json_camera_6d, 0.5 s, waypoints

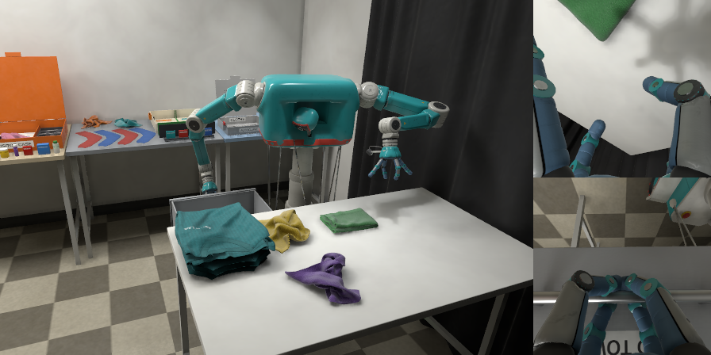R -281 149 2055, 22 94 -25, 86 -31 -40, 0, tips 0 -7 119, 2 0 121, 0 7 122, -6 0 122. L 520 -4 1646, 3 100 6, -27 -4 96, 60, tips 0 37 123, 95 0 110, 0 -37 123, -95 0 110. Base. Camera 1615, 3 -92 -39
{"right": {"position": [-0.281, 0.149, 2.055], "rotation": [0.454, 0.130, 0.881, 0.864, -0.306, -0.400], "gripper": 0.000, "thumb": [0.000, -0.007, 0.119], "index": [0.002, 0.000, 0.121], "middle": [0.000, 0.007, 0.122], "ring": [-0.006, 0.000, 0.122]}, "left": {"position": [0.520, -0.004, 1.646], "rotation": [-0.963, 0.048, -0.265, -0.267, -0.045, 0.963], "gripper": 0.060, "thumb": [0.000, 0.037, 0.123], "index": [0.095, 0.000, 0.110], "middle": [0.000, -0.037, 0.123], "ring": [-0.095, 0.000, 0.110]}, "base": [0.000, 0.000, 0.000]}

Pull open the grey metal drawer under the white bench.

{"right": {"position": [-0.284, 0.144, 2.065], "rotation": [0.457, 0.125, 0.881, 0.862, -0.308, -0.404], "gripper": 0.000, "thumb": [0.000, 0.007, 0.109], "index": [-0.026, 0.000, 0.095], "middle": [0.000, -0.023, 0.097], "ring": [0.024, 0.000, 0.096]}, "left": {"position": [0.520, -0.004, 1.646], "rotation": [-0.963, 0.048, -0.265, -0.267, -0.044, 0.963], "gripper": 0.060, "thumb": [0.000, 0.037, 0.123], "index": [0.097, 0.000, 0.108], "middle": [0.000, -0.037, 0.123], "ring": [-0.097, 0.000, 0.109]}, "base": [-0.001, 0.000, 0.000]}
